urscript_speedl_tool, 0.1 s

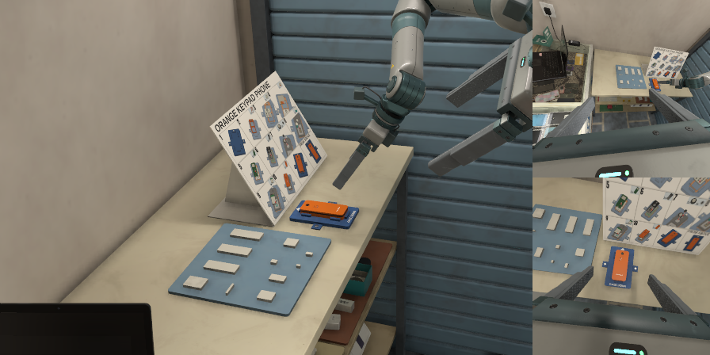R 138 766 1501, -50 84 21, 39 0 92, 128. L 224 397 878, -56 66 50, 36 -34 87, 128. Base. Camera 1757, -4 46 89, 100 8 0

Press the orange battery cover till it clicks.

halt
